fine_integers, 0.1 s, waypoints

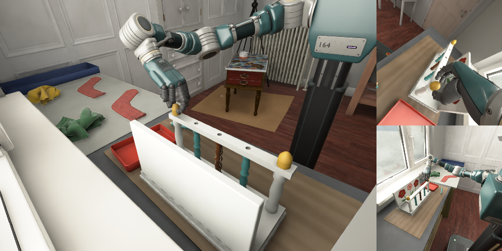R 608 -259 213, 1 1 -100, -2 100 1, 29, tips 15 25 124, 24 69 125, 6 69 125, -10 40 63, -21 38 57. Base. Camera 952 133 484, -59 -59 -55, -68 73 -5
60787,-25876,21340,-372,31351,146,2942,1471,2457,12389,2400,6917,12516,586,6879,12521,-971,4046,6280,-2103,3826,5679,0,0,0

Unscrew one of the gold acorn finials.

60706,-26021,21310,6911,30574,136,2954,1487,2436,12388,2398,6968,12513,584,6886,12518,-973,4026,6467,-2092,3829,5795,-6,-58,-3
